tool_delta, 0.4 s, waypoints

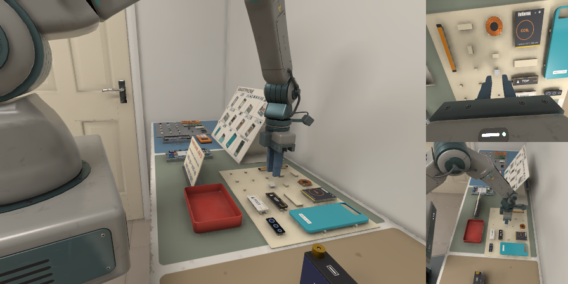R 178 262 597, 0 100 0, 25 0 -97, 23. Base. Camera 323, 0 29 96, 100 -1 0

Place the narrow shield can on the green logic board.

R500501538500500500500 B500500500
